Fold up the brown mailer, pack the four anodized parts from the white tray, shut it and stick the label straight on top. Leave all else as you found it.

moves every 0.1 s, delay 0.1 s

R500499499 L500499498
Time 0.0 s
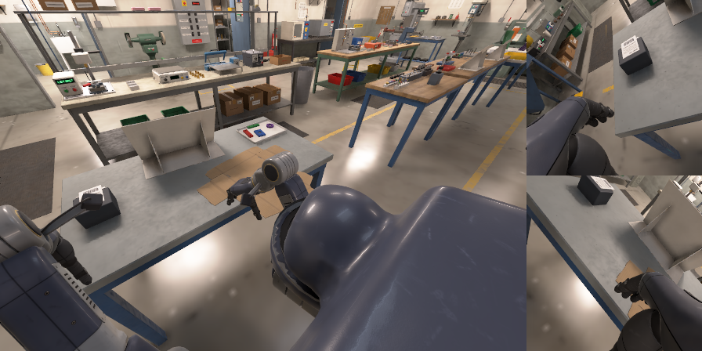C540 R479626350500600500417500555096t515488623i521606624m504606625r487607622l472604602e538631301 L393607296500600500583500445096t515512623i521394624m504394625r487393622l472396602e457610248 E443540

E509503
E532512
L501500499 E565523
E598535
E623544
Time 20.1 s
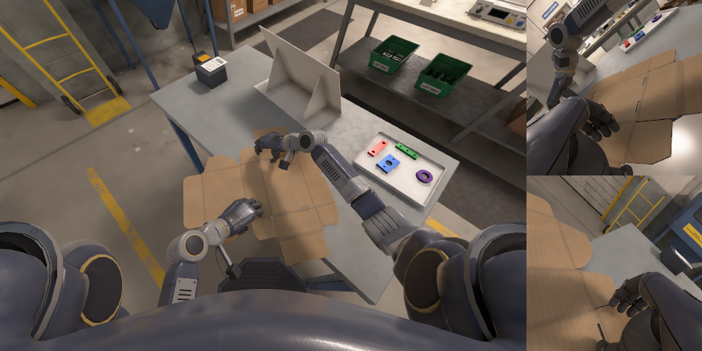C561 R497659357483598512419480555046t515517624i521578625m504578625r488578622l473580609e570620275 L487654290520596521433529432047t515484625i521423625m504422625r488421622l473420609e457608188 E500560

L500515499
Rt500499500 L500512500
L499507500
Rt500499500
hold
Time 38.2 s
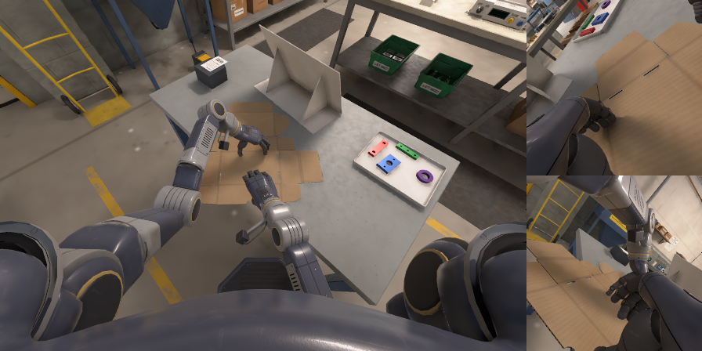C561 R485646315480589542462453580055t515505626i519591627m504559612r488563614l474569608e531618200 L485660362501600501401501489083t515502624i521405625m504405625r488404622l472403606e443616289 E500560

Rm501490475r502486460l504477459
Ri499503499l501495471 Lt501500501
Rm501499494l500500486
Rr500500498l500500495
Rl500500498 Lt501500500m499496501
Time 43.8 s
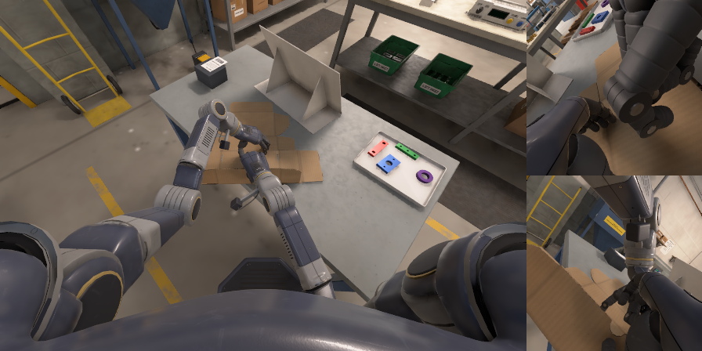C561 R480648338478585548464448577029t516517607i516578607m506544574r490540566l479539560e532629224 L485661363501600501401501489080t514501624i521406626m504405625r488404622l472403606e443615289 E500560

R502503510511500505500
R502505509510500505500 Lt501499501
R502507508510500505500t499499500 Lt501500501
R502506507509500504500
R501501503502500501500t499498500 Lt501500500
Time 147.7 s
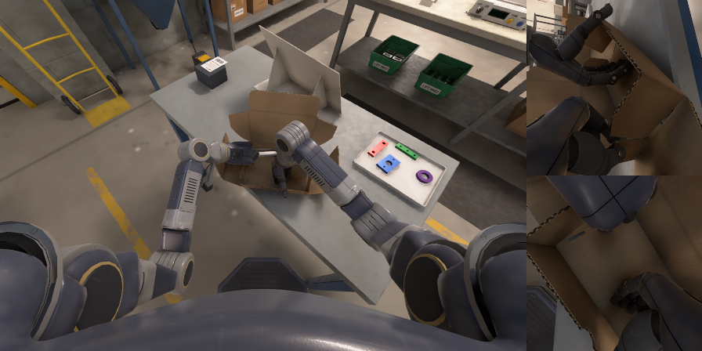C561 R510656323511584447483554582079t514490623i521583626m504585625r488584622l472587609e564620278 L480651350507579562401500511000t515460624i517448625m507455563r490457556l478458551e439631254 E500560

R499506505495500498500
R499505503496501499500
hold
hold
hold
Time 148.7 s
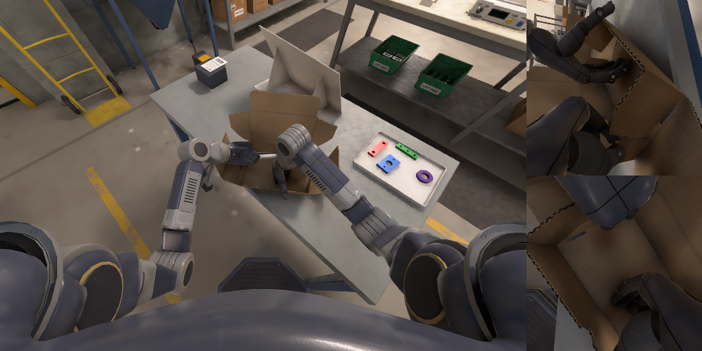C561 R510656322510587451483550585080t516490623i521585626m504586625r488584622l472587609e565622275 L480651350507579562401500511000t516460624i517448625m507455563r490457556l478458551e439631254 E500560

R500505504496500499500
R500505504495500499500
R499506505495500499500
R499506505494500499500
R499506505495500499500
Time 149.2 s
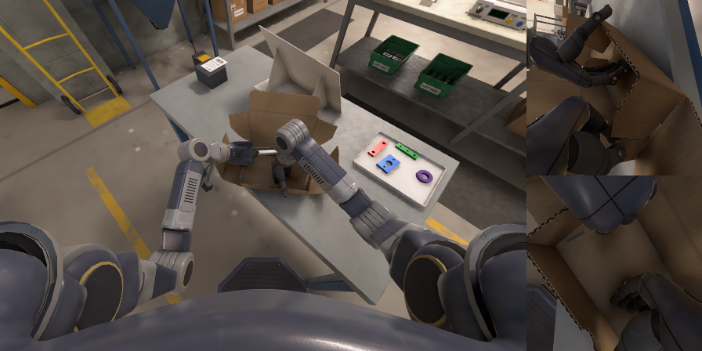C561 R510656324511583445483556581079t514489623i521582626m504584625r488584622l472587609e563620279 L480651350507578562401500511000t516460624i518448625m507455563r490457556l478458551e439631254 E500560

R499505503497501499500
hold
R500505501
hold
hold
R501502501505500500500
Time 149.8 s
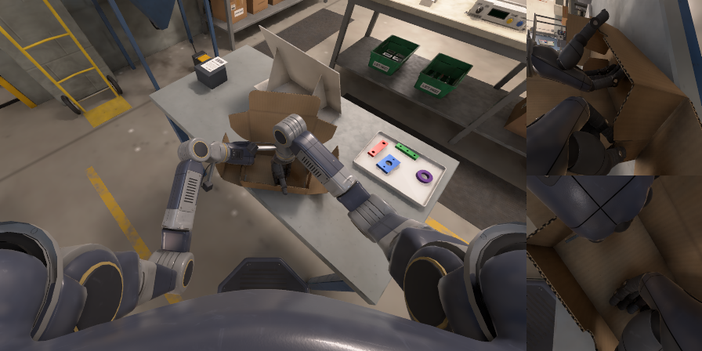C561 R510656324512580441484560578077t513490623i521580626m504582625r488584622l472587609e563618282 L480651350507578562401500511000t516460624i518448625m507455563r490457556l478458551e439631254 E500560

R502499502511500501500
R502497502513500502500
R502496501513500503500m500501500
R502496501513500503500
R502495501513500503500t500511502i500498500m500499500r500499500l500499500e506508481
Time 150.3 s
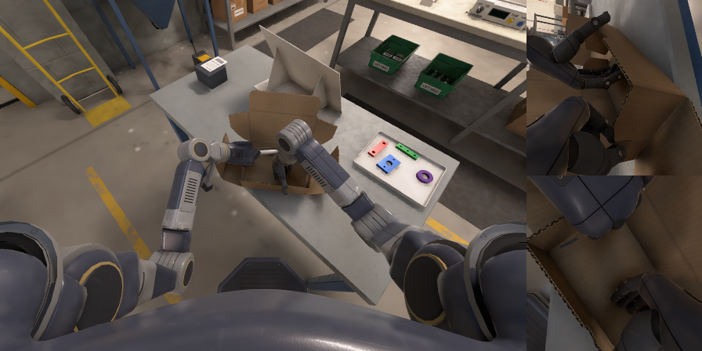C561 R511654326509589455482546587078t515494624i521587626m504586625r488584622l472587609e565622275 L480651350507579561401500511000t516460624i518448625m507455563r490457556l478458551e439631254 E500560

R503494501513500502500t500510501i500497500
R503494501512500502500t500509501i500497500m500498500l500499500 Lt506478491i503521490
R502496501508500502500t499508500i500497500m500497500r500499500l500498500
Rt500508500i500496500m500497500r500498500l500498500
Rt500508499i500495499m500497499r500497500l500498500
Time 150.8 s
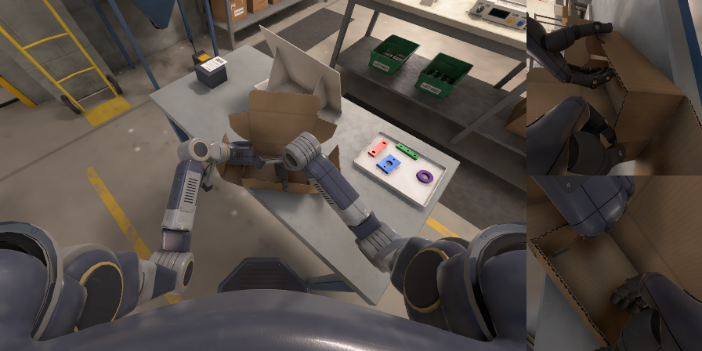C561 R512652327505596474481526595062t516506626i521583626m504584625r488583622l472585609e566625266 L480651350507579561401500511000t516460624i517448625m507455563r490457556l478458551e439631253 E500560

Rt500508499i500494499m500496499r500496500l500497500
Rt500510498i500493499m500494499r500495500l500495500
Rt499497499i500503500m500499500r500496500l500495500
Rt500496500m500503501r500504500l500504500 L500500499
Rt500494500
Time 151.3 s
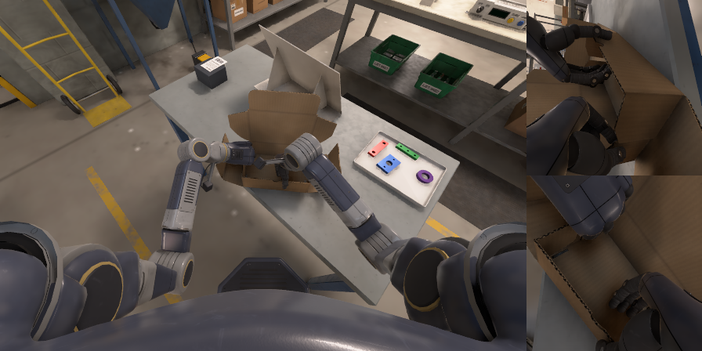C561 R512652327505597475480526595046t515516624i521576625m504578624r488577622l472578609e566626265 L480651350507579561401500511000t516460624i517448625m507455563r490457556l478458551e439631253 E500560

hold
L500500499
hold
Rt500501500
hold
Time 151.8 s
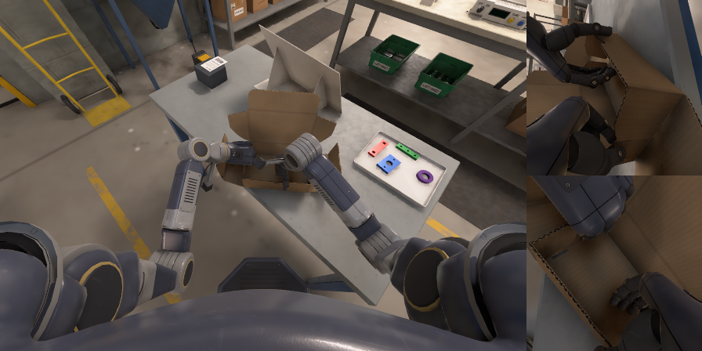C561 R512652327505597475480526595057t515510624i521581625m504582625r488582622l472584609e566626265 L480650350507579561401500511000t516460624i517448625m507455563r490457556l478458551e439631253 E500560

Rt499502500 L500502499
L500503499
hold
Rt500502499
L499502500
hold
Rt500501500 L500503500
L500505500
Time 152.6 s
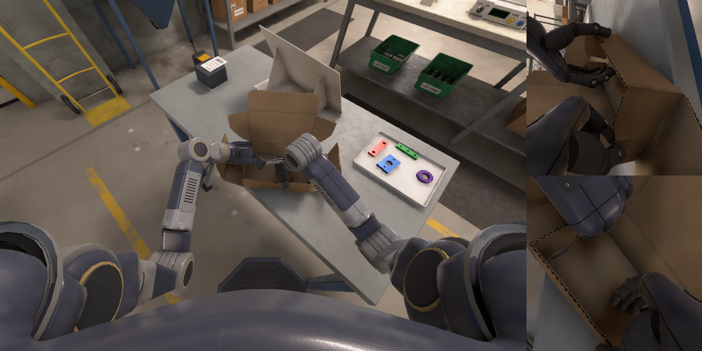C561 R512652327505597475480526595054t515512624i521581625m504582625r488582622l472584609e566626265 L480651350507579561401500511000t516460624i517448625m507455563r490457556l478458551e439631253 E500560

R499500500 L500507500
R499500502500498500500t500501501
R500500504500497500500
R500500505500497500500
R500500505500498500500
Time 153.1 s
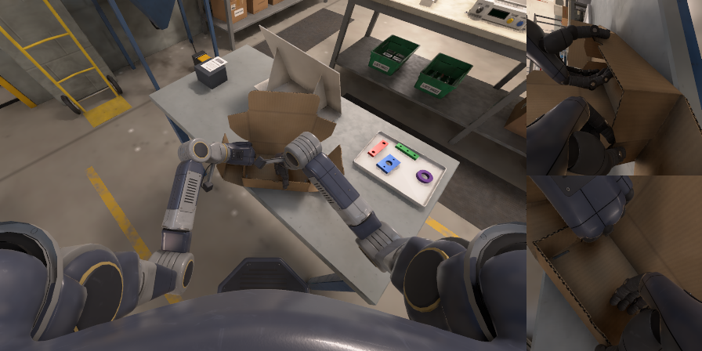C561 R511652328506597475478526594055t515511624i521581625m504582625r488582622l472584609e567625267 L480651350507578562401500512000t516460624i517448625m507455563r490457556l478458551e439631254 E500560

hold
hold
L500506499505499499500
L500507498512499499500
Rt500502500 L500507497515498499500
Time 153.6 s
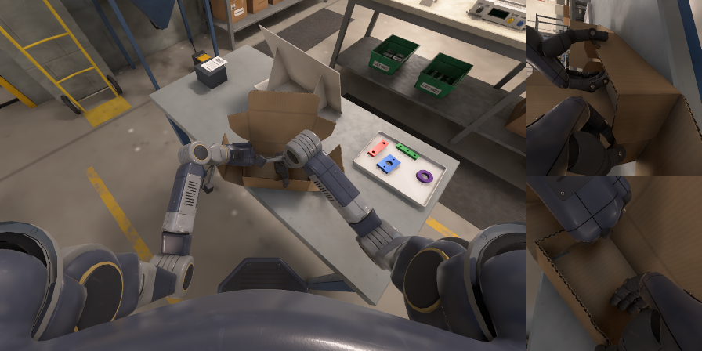C561 R511652329506597475477526594055t515511625i521581625m504582625r488582622l472584609e567625267 L480651350507575566401500511000t515460624i517448625m507455563r490457556l478458551e439632252 E500560

L500507498515498499500
L500507498514499499500
Rt500502500 L500506498514499499500
L500506498515498499500
L500506499514498499500
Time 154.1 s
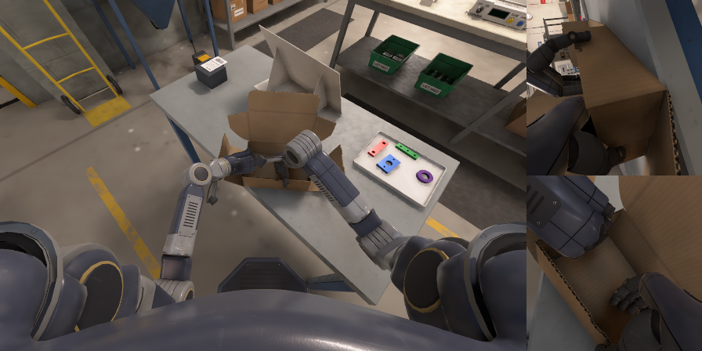C561 R511652329506597475477526594054t515512625i521581625m504582625r488582622l472584609e567625268 L480652350507553584400500508000t516460624i517448625m507455563r490457556l478458551e441632238 E500560

L499505499509499499500
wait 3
Rt500501499 L499504500
L500505500
hold
hold
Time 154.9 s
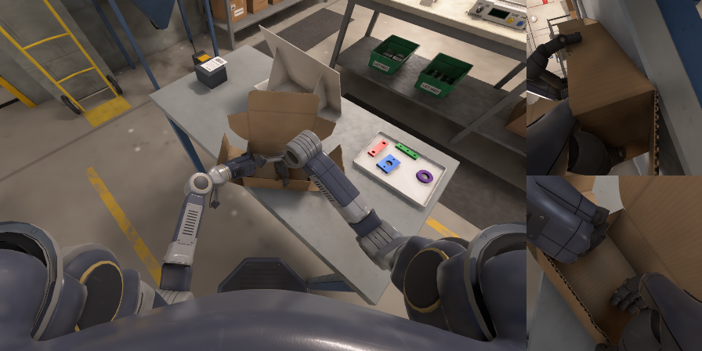C561 R511652329506597475477526594054t515513624i521581625m504582625r488582622l472584609e567625268 L480652350506544590400500507000t516460624i517448625m507455563r490457556l478458551e442632232 E500560

L499505500
R500498498t500501501i500492501m500491500r500492500l500491500
R500494495i500488501m500488500r500488500l500488500
R501484494i500488500m500488500r500488500l500488500
R505469495t500506499i500499499m500500499r500495500l500496500
R509464497501496499500t501515498i500498499m500500499r500497500l500497500
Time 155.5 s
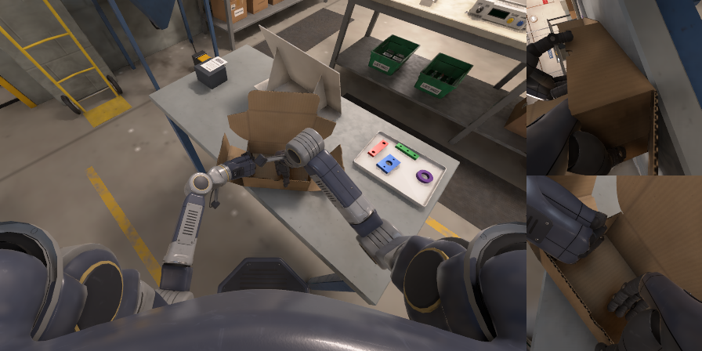C561 R512647328506597475477526594041t515514625i521569626m504569626r488570622l472571609e567624268 L480652350506544590400500507000t516460624i517448625m507455563r490457556l478458551e442632232 E500560

R511470500504489499500t500506500i500497500m500497500r500498500
R513478503506484499500t500503501m500496501
R514483506506482499500t499502501m500497500e515494500
R514488507506482499500t500504500e516495498
R514491508506483500500t500506499i500497499m500498499
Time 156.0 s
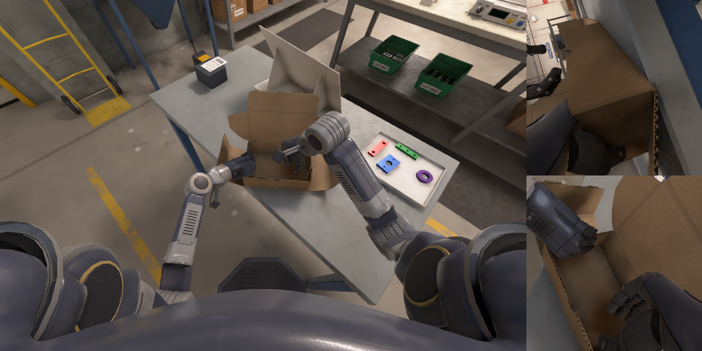C561 R519633330512598486455518587028t515524625i521566625m504567625r488568622l472570609e572621272 L480652350506544590400500507000t516460624i517448625m507455563r490457556l478458551e442632232 E500560

R514493508506483500500t501513497i500493498m500496499
R514494509507483499500t500503500i500499500m499500500
R513497509507483499500t499497501i500504501m500501501
R513499509507483500500m500502501
R513501509507482500500
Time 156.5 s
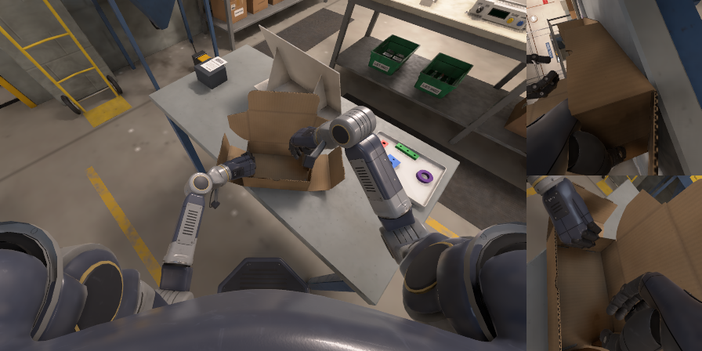C561 R527630335515599503429509570022t515529624i521565625m504566625r488568622l472570609e579620268 L480652350506544590400500507000t516460624i517448625m507455563r490457556l478458551e442632232 E500560

R513504509506482499500t500499500
R513507509506483499500
R512510508507483499500 Lt505478490i504520490
R512514508507483499500
R511518508507483500500
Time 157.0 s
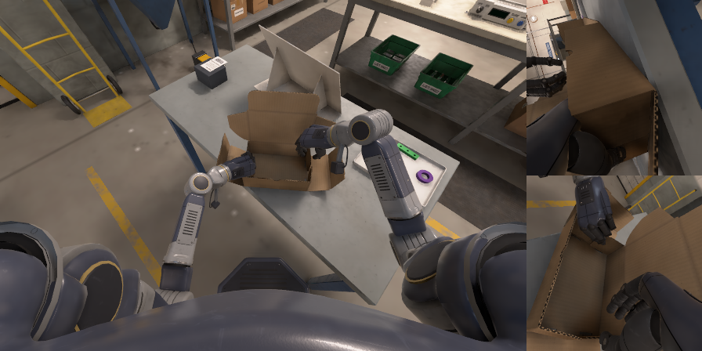C561 R534634341512597520410502543024t515527624i521567625m504566625r488568622l472570609e582620263 L480652350506544590400500507000t516460624i517448625m507455563r490457556l478458551e442632232 E500560

R510524507506483500500
R508530506506484499500e501503489
R506531504505487499500e499503490
R503525501504492499500e497504492
R497516499502496500500e496504495
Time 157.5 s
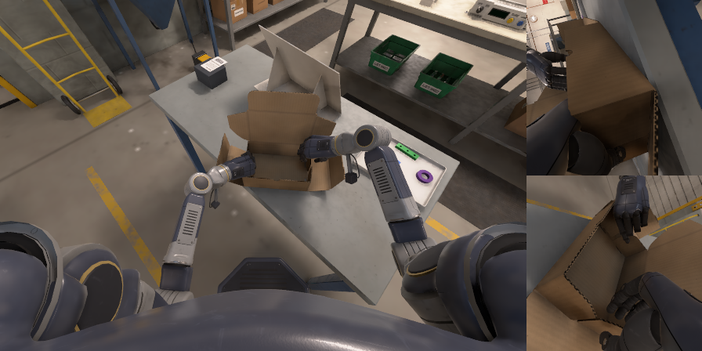C561 R538648345506594533401500517024t515527624i521567625m504566625r488568622l472570609e582621258 L480652350506544590400500507000t516460624i517448625m507455563r490457556l478458551e442632232 E500560

R489507498501498500500
R485501498
R485499499
R489499500
hold
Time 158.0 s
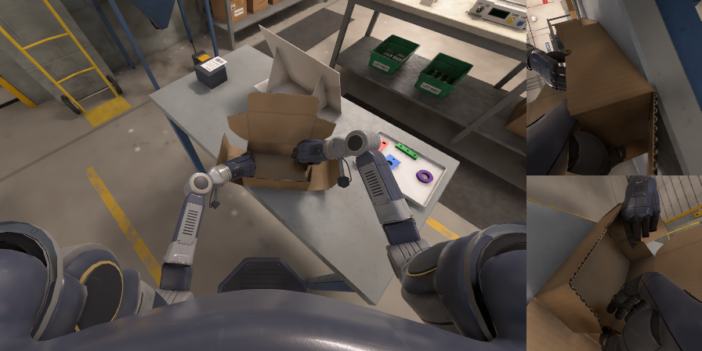C561 R532651344505594534401500514025t515527624i521567625m504566625r488568622l472570609e580623257 L480652350506544589400500507000t516460624i517448625m507455563r490457556l478458551e442632232 E500560

R502500499
R507500499
R509493498
R508481496
R507470493
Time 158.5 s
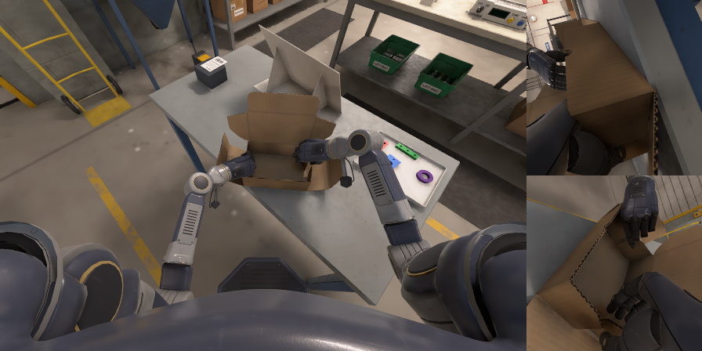C561 R535647343505594534401500515025t515527624i521567625m504566625r488568622l472570609e581622257 L480652350506544589400500507000t516460624i517448625m507455563r490457556l478458551e442632232 E500560

R507462489
R505468490 L500504499
R502485495
hold
R500500500
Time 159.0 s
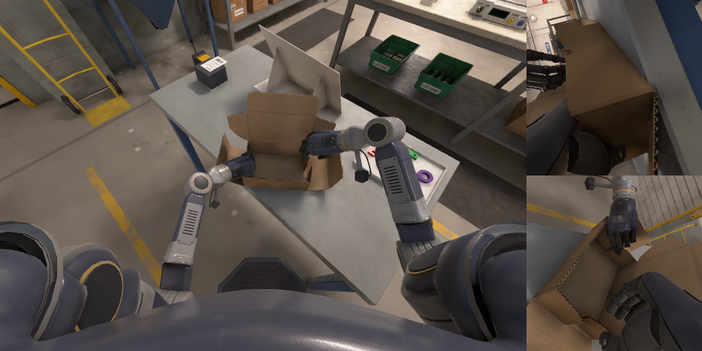C561 R538635340505594534401500514025t515527624i521567625m504566625r488568622l472570609e585620258 L480652350506544590400500507000t516460624i517448625m507455563r490457556l478458551e442632232 E500560

hold
R509494498498501504500 L500504499501500500500
R526486495495503510500 L500504500502500500500
R540482493493505515500e512494491 L500503500503500500500
R546484493492505517500 L500503500504500500500
R547489494491505517500 L500503500504500500500
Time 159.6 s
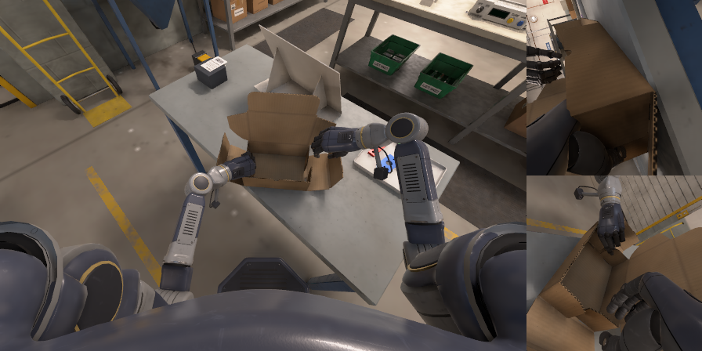C561 R547631338493596528403488519025t515527624i521567625m504566625r488568622l472570609e588619255 L480652350506543590400500507000t516460624i517448625m507455563r490457556l478458551e442632232 E500560

R546495494491505516500 L499503500504500500500
R542509495494504516500
R535530496497503516500 L499504500
R522544498499502514500 L499504500503500500500
R508548500499502512500e492506498 Lt503478491
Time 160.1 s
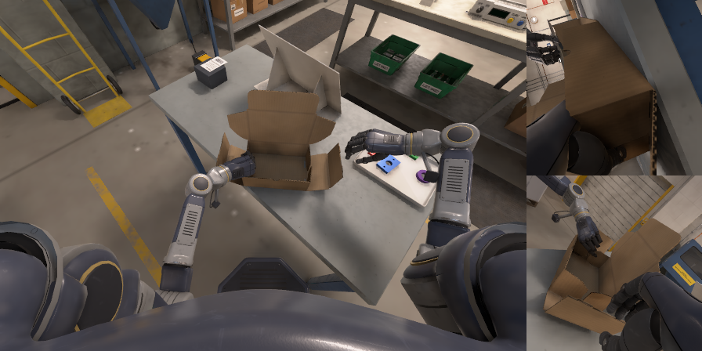C561 R570634335465592519413461529025t515527624i521567625m504566625r488568622l472570609e590618252 L480652351506541591400500507000t517460624i517448625m507455563r490457556l478458551e442632232 E500560

R497542501500501509500e493505500
R491530501500501505500
R490517500
hold
R498500499500500500500
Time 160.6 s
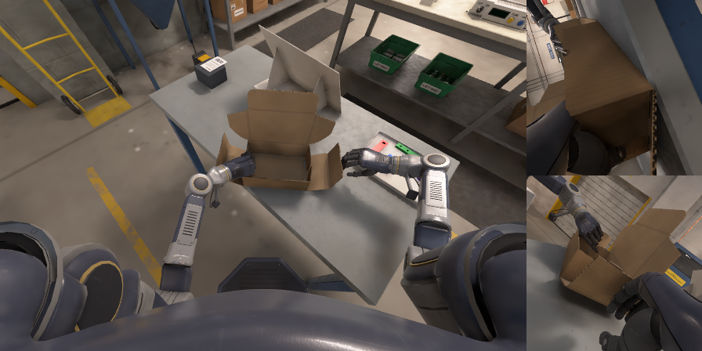C561 R569652335452585519420448531025t515527624i521567625m504566625r488568622l472570609e586621252 L480651351506541591400500507000t516460624i517448625m507455563r490457556l478458551e442632232 E500560

hold
hold
R499500500
R498499500
R492498501501500501500
R486496501501500502500
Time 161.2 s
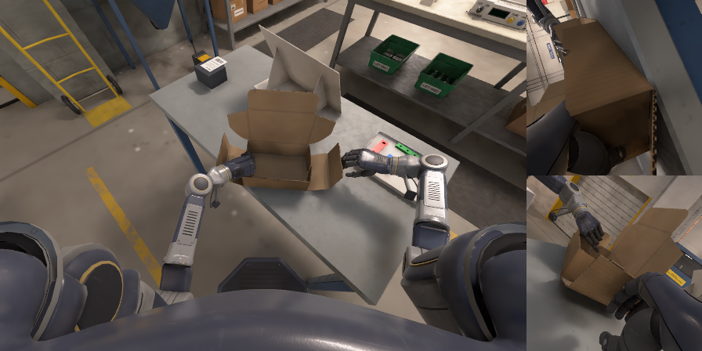C561 R568653335451585519421448531025t515527624i521567625m504566625r488568622l472570609e585621252 L480651351506541591400500507000t516460624i517448625m507455563r490457556l478458551e442632232 E500560

R482490501
R480484501
R480483502
R481485502501500502500
R481487503501500503500
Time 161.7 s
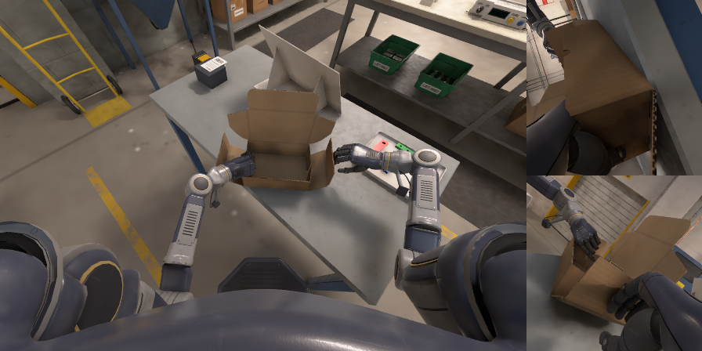C561 R559646337450584520422446531025t515527624i521567625m504566625r488568622l472570609e582623251 L480651351506541591400500507000t516460624i517448625m507455563r490457556l478458551e442632232 E500560

R480489503502500504500
R478491504502500506500
R477494504503500508500
R476497503504500509500e490504498
R477499504504501510500e490504497
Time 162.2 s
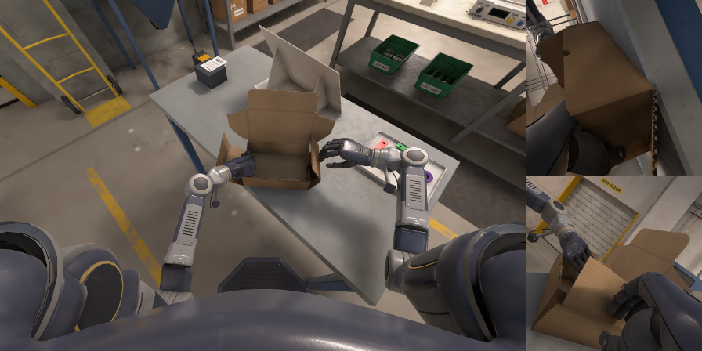C561 R547641339441577523428436528024t515527624i521566625m504566625r488568622l472570609e577625251 L480651351506541591400500507000t516460624i517448625m507455563r490457556l478458551e442632232 E500560

R479502503503500509500
R481503503503500507500
R485504502502499503500
R488503502500498498500i501502501
R492502503499498492500
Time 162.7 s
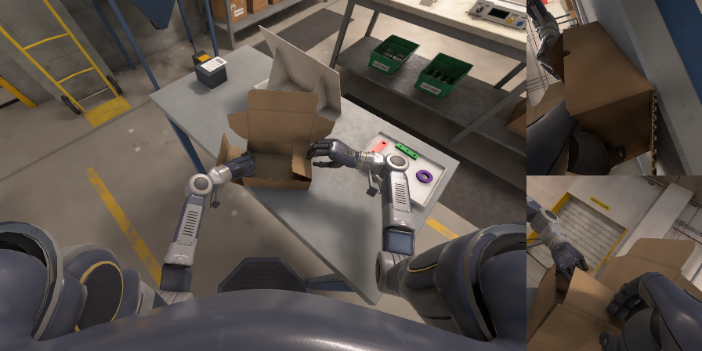C561 R537642341433569526435428524025t515527624i521567625m504566625r488568622l472570609e573627251 L480652351506541591400500506000t516460624i517448625m507455563r490457556l478458551e442632232 E500560

R494502503498499486500 Lt503477490i504520491
R495502502499498483500i500499499
R495503502500498483500
R495504502502498483500
R495504502504498482500i499500500
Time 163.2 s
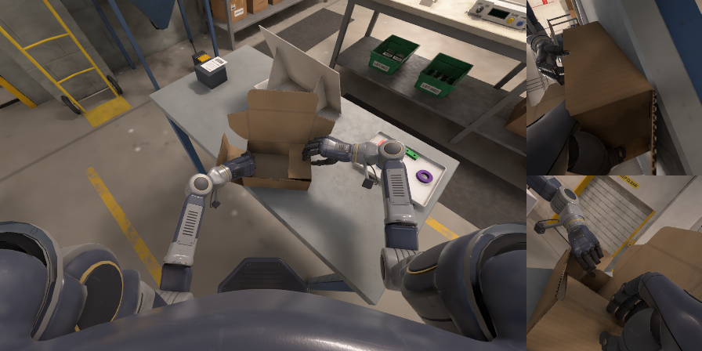C561 R536644342452585523418447523025t515527624i522567625m504567625r488568622l472570609e576626253 L480652351506541591400500506000t516460624i517448625m507455563r490457556l478458551e442632232 E500560

R496505502505497483500e507497502
R496507502507497484500e505498500
R497508501509498484500 L500504500
R497508500510499485500i500499500
R497508500509500488500
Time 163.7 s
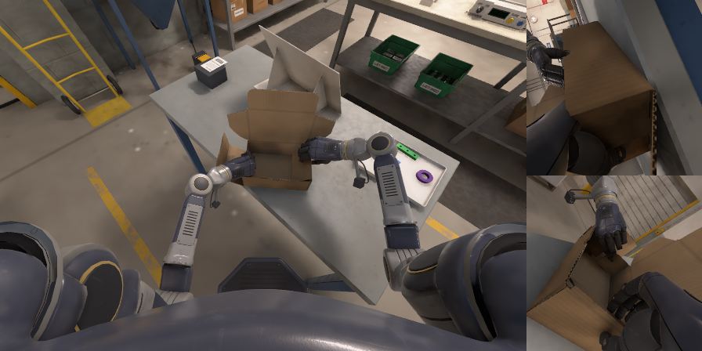C561 R535647343478592533405473514025t515527624i521568625m504567625r488568622l472570609e577625253 L480652351506541591400500506000t516460624i517448625m507455563r490457556l478458551e442632232 E500560

R498507500508500491500
R499506500508499493500i501498500
R498506499508499493500
R499508499510500492500
R499510499513501492500i500497500
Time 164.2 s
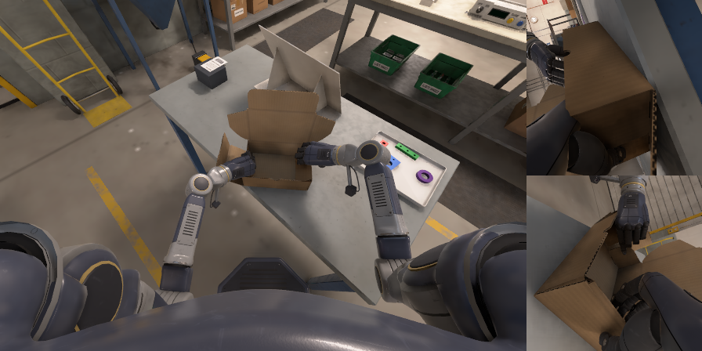C561 R535650344493588548401486510025t515527624i521567625m504567625r488568622l472570609e572628248 L480652351506541591400500506000t516460624i517448625m507455563r490457556l478458551e442632232 E500560

R499509499515502494500
R499508499513502496500
R500505500508501497500
hold
hold
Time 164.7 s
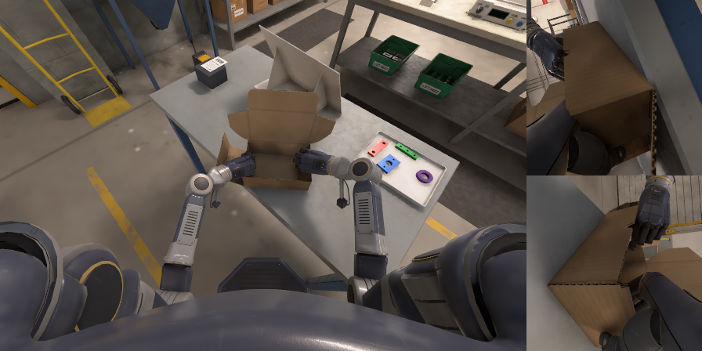C561 R534653344501576565401493510025t515527624i521567626m504567625r488568622l472570609e556632239 L480652351506541591400500506000t516460624i517448625m507455563r490457556l478458551e443632232 E500560

R502504501500500500500m500496500r500495500l500495500
R503506501501500499500i500498500m500495500r500494500
R504507501502500499500m500495500r500494500l501495500
R505508501502500499500t501507499i500494499m500499499l501496500
R505509502502501499500t502521494i499486496m500495498 Lt502478490
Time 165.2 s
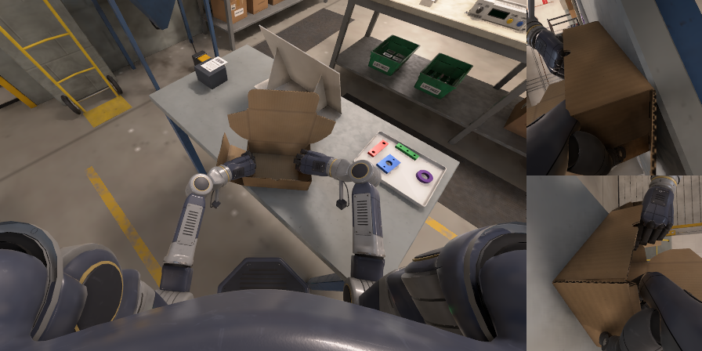C561 R535655344501574567401493509024t515527624i521568626m504564626r488561622l472564609e554632238 L480652351506541591400500506000t516460624i517448625m507455563r490457556l478458551e443632232 E500560

R506509502502501499500t504532487i499480493m500491496
R505509502t504532486i499480493m501490496r501493497
R503509502501500500500i499481493m501489496r501491497l500498500
R502510502501500500500r501491497
R502511502t507526488i499485494
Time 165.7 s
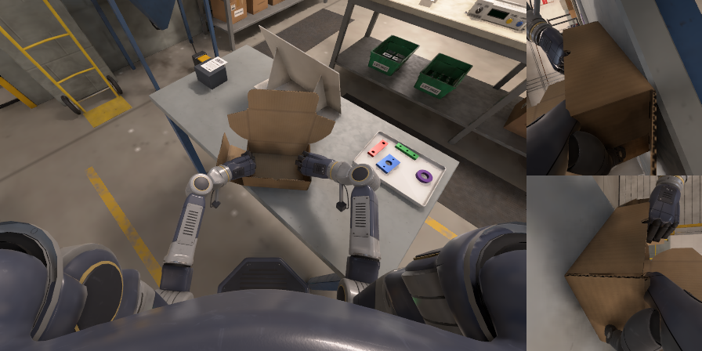C561 R536657345502572569401494510007t513538622i521559624m504560624r488559622l473561609e550632237 L480652351506541591400500506000t516460624i517448625m507455563r490457556l478458551e442632233 E500560

R502513502t506527487i500485494m500493497r500495498
R502514502
R502515502
R501515502i499488495l500498499
hold
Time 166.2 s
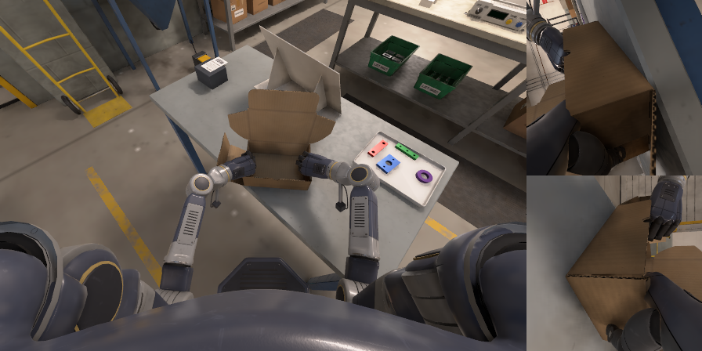C561 R537657345504573569401495512004t511539621i522557623m504558623r487559621l472560609e549632237 L480652351505541591400500506000t516460624i517448625m507455563r490457556l478458551e443632233 E500560

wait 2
Rt506519492i499491496m500496498r501496499l500499500
R501516502t506512496i499495498m500498499r500497499
R501517502t505508498i499497499m500499500r500498499
Rt505506499i500499499m500500501
R502517503t505504499i499500500
Rt504504499i500501500m500501500r500499500
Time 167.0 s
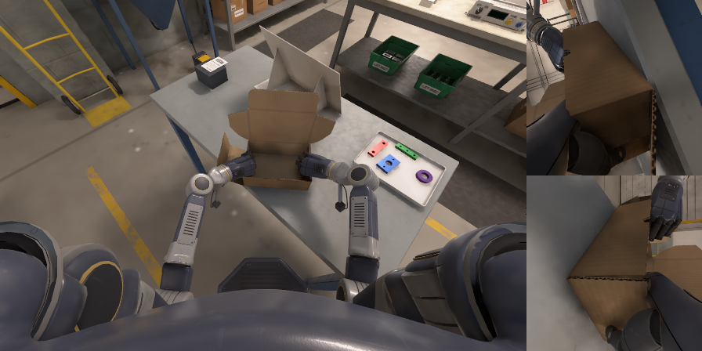C561 R537658345504574567401495512006t511537622i521557623m504559624r487559621l472560609e550632237 L480652351505541591400500506000t516460624i517448625m507455563r490457556l478458551e443632233 E500560

Rt504503500i500501501
Rt503504500i500499501m500499500
hold
Ri500499500
Ri500499500m500499500
